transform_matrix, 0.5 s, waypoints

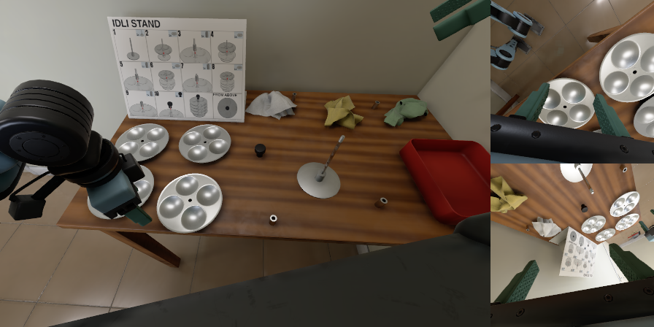R 479 -373 364, 38 51 -77, -73 67 9, 110. L 399 163 115, 1 0 -100, 90 43 1, 69. Base. Camera 199 -15 466, 58 -12 -80, -20 -98 0
right matrix: -0.562 -0.735 0.380 0.479 -0.532 0.673 0.514 -0.373 -0.633 0.086 -0.769 0.364; gripper: 0.110
left matrix: -0.427 0.904 0.011 0.399 0.904 0.427 0.001 0.163 -0.004 0.010 -1.000 0.115; gripper: 0.069
base: 0.000 0.000 0.000

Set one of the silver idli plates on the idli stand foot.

right matrix: -0.194 -0.977 0.087 0.514 -0.824 0.210 0.526 -0.202 -0.532 0.031 -0.846 0.346
